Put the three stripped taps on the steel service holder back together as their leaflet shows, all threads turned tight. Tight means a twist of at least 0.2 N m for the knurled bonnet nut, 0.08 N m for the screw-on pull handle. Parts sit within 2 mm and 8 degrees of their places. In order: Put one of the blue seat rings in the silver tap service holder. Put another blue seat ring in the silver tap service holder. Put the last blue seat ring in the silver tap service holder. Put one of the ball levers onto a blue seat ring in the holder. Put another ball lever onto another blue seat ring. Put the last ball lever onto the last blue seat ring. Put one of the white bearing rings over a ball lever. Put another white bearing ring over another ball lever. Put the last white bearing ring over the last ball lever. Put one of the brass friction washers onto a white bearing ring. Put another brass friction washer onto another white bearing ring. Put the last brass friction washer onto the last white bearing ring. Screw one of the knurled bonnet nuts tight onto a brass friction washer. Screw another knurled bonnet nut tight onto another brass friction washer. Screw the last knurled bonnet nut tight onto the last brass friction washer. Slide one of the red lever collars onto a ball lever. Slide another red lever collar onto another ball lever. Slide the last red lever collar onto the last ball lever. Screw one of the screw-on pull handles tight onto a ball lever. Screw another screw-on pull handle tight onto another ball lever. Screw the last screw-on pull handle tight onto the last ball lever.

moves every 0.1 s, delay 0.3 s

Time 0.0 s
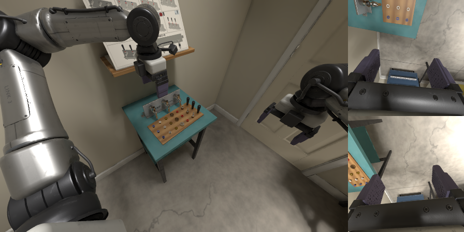C549 R587582305500600500561500420094e582548224 L484564338500600500561500420094e403525330 E553549

hold
R499500492 L502500495
R498500479 L506500486
R499500465 L509500481
R498500456 L509500482
R497500453 L505500488
R496500453 L502500495
R497500459
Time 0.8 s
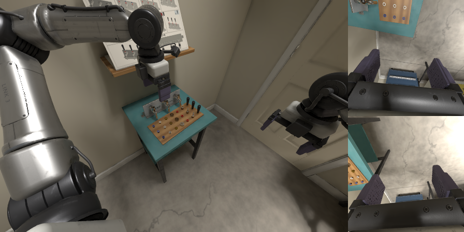C549 R586582295500600500561500420094e588548216 L486564333500600500561500420094e404522329 E553549

R498499469
R499499481
hold
R500500498
hold
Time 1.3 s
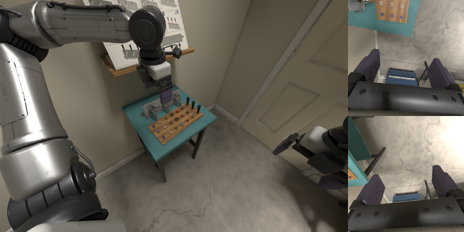C549 R585582275500600500561500420094e598548196 L487564330500600500561500420094e405521328 E553549

hold
B501500502
B502500508
B504500517
B507500526
B510500534
B512499542
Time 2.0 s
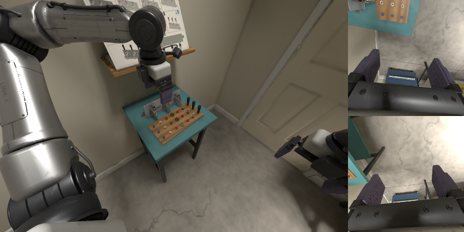C549 R584582275500600500561500421094e599548197 L486564331500600500561500421094e404521328 E553549

B514499550
B516498557
B519497563
B521496569
B523495575
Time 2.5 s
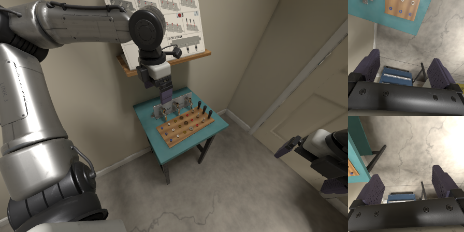C550 R582581272500600500560500420094e596547192 L484563329500600500560500420094e403520327 E553549

B524493579
B524491583
B525490585
B525488587
B525486587
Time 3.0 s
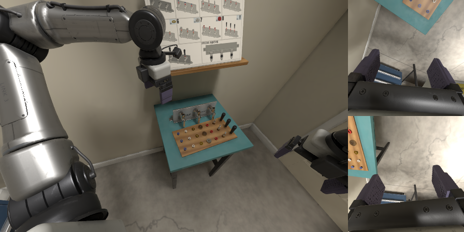C549 R577581282500600500563500422094e596547207 L478563335500600500563500422094e394520329 E553549

B524484588
B522483587
B521482585
B519482583
B517482579
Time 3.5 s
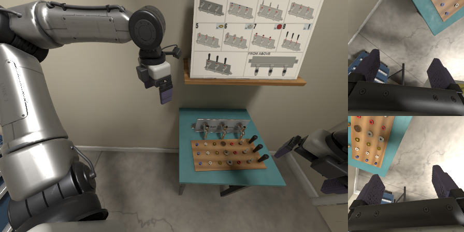C549 R581582279500600500564500423094e601548204 L481564331500600500564500424094e397521322 E553549

B514482575
B512483569
B510484563
B508486557
B507487550
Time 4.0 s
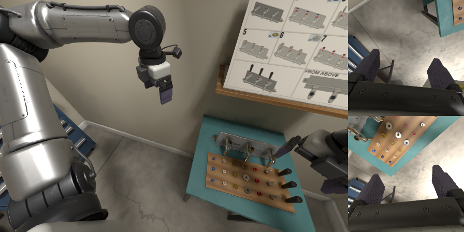C550 R582583278500600500564500423094e601549202 L483565330500600500564500423094e399522323 E553549

B505489543
B504491535
B503494526
B502496517
B500498509
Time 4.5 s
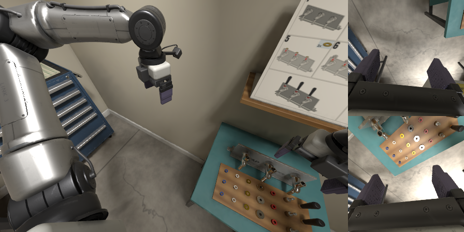C549 R580581278500600500563500422094e597547201 L481563332500600500563500422094e398520327 E553549

hold
hold
hold
hold
hold
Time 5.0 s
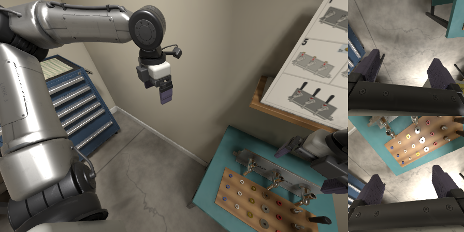C549 R583582273500600500561500421094e598548194 L486564330500600500561500421094e404521327 E553549

hold
E490499
E468498
E435495
E401493
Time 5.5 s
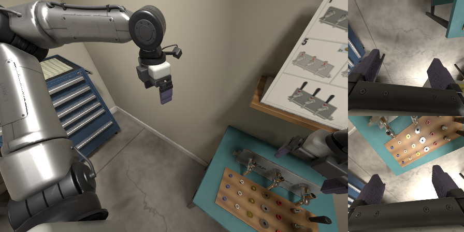C549 R583582273500600500561500421094e598548194 L486564330500600500561500421094e404521327 E553549

E372491
E353489
E344489
E347489
E362490
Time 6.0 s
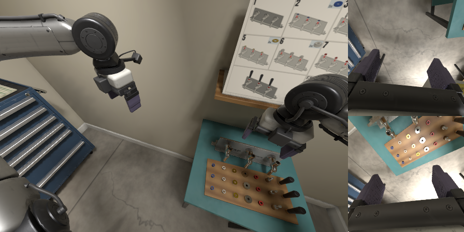C548 R569581296500600500580500440094e605547223 L460563324500600500580500440094e382520299 E529547

E387492
E421494
hold
hold
hold
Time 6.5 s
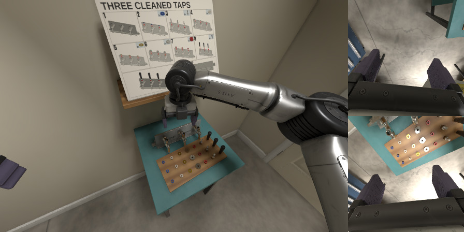C545 R509587326500600500599500512094e584553298 L410569271500600500599500512094e371526199 E487544

hold
hold
hold
hold
R500509495500499500460
R500520489500498500460
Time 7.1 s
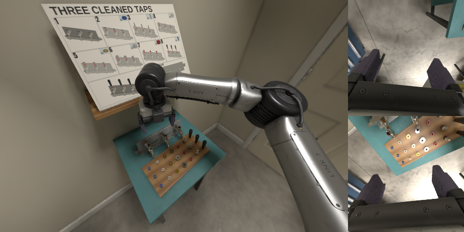C544 R483583316500600500594500533094e564549306 L400565241500600500594500533094e377522163 E481544

R500533482500497500460
R500541478500496500500
R500548475500496500500
R500550473500496500460
R500551472500495500460
R500551472500495500460e498524503
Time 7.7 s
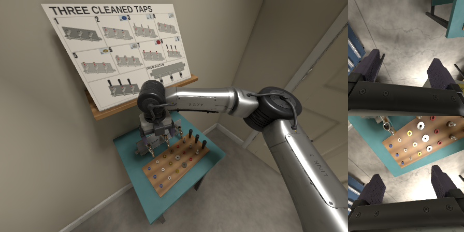C544 R483597309500600500593500538082e565557307 L400565241500600500594500533094e377522163 E481544

R499551473499495500500e494524502
R499550473499495500500e494525502
R500547475500496501500 Le500501500
R500540477500496501500
R500532483
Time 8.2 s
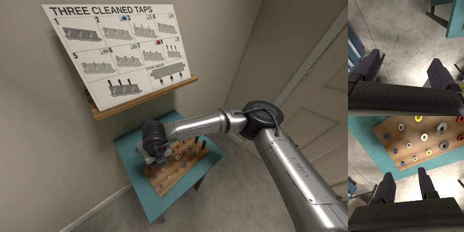C544 R484624300500600500590500544037e564570313 L400565247500600500595500532094e376521169 E481544

R499519489500498500500e495506500
R500512494e497502500
R500506497e499502500
hold
hold
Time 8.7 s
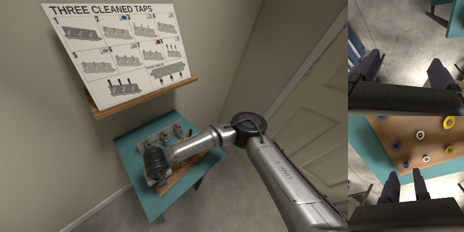C544 R483640286500600500587500550029e560578309 L400565241500600500594500533094e377522163 E481544

hold
R500508500
R501517500
R501521500
R501518500
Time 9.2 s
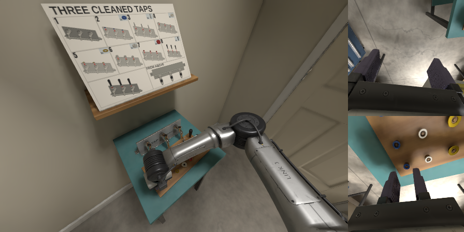C544 R483642285500600500587500550029e560579309 L400565241500600500594500533094e377522163 E481544

R500513500
R500508500
R500505500
hold
hold
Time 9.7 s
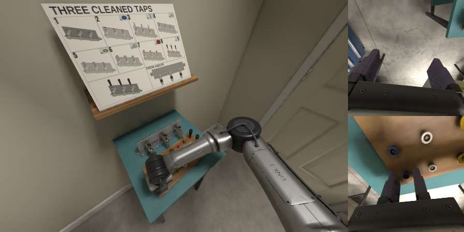C544 R484650285500600500587500550029e560584308 L400565241500600500594500533094e377522163 E481544

hold
R500500500500500500496
hold
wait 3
R500500500500500500496
hold
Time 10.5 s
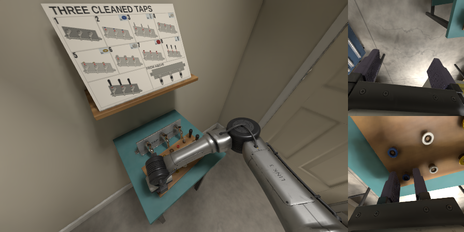C544 R484651285500600500587500550025e560585308 L400565241500600500594500533094e377522163 E481544

R500500500500500500496
hold
R500500500500500500496
hold
R500500500500500500496
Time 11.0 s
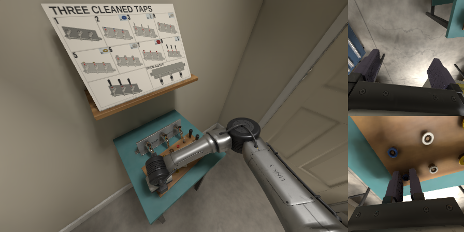C544 R484651285500600500587500550017e560585308 L400565241500600500594500533094e377522163 E481544

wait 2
R500495500
R500486500
R498478504
R496475511501501500500
R491475522
R486476532501502501500
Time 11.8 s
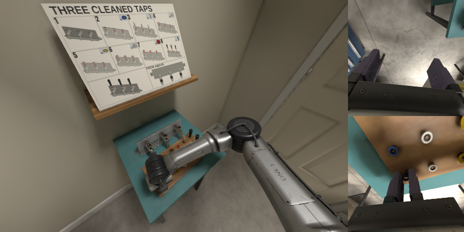C544 R484647285500600500587500550014e560582308 L400565241500600500594500533094e377522163 E481544

R482476540501502501500
R480476544502502502500
R480475545503502502500
R481475545
R482477542502501501500
